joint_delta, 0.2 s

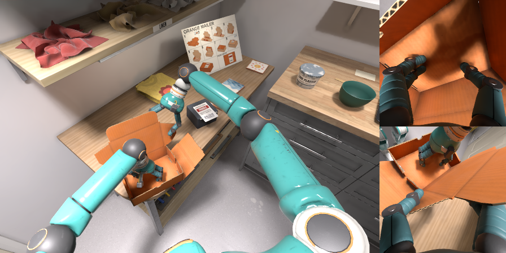R joints 82 43 -44 49 107 -93 -39, 598 -153 979, -12 61 -78, 52 71 48, 76, tips 0 -47 146, 12 46 147, -12 45 147. L joints 79 18 -60 71 62 -86 -59, 518 -45 820, 9 -9 -99, 54 84 -2, 67, tips 0 43 145, 12 -40 146, -12 -41 147. Torso joints 467. Base. Camera 105 20 1582, 55 -35 -76, -52 -86 2

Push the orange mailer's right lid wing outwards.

R489511515518492512413499t500501500i500500500m500500500 L495495490499489506508512t500502500i500479500m500499500 T499 B500500500
